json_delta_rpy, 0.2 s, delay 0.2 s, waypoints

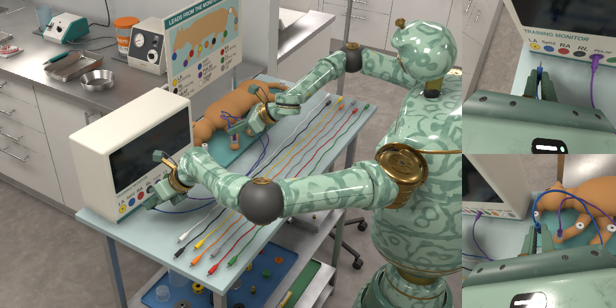R 621 51 117, 78 23 -58, 28 -96 0, 11. L 641 423 77, 64 23 -74, 2 -96 -29, 10. Base. Camera -141 1184 1003, 46 -67 -58, -83 -55 -2

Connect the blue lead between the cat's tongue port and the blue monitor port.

{"right": {"position": {"x": 28.5, "y": 30.4, "z": -24.3}, "rotation": {"roll": 0.1, "pitch": -0.2, "yaw": -0.2}, "grip": 0.00}, "left": {"position": {"x": 18.9, "y": -2.7, "z": -3.7}, "rotation": {"roll": 0.5, "pitch": 0.4, "yaw": -5.4}, "grip": 0.00}, "base": {"forward": -0.1, "left": 0.0, "turn_left": 0.0}}
